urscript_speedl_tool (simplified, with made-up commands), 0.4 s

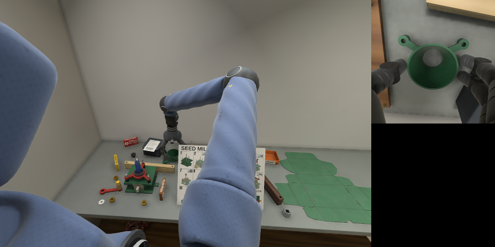R -83 733 865, -1 100 0, -100 -1 2, 86, tips 0 -55 176, 15 53 178, -15 53 178. Base. Camera 798, 0 51 86, 100 1 0

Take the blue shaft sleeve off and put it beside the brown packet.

speedl(in_tool([0.001, -0.001, -0.051, 0.00, 0.00, 0.00]), a=5)
rq_move(111)
set_thumb([0.000, 0.000, 0.000])
set_index([0.000, 0.000, 0.000])
set_middle([0.000, 0.000, 0.000])
set_base([0.000, 0.000, 0.000])
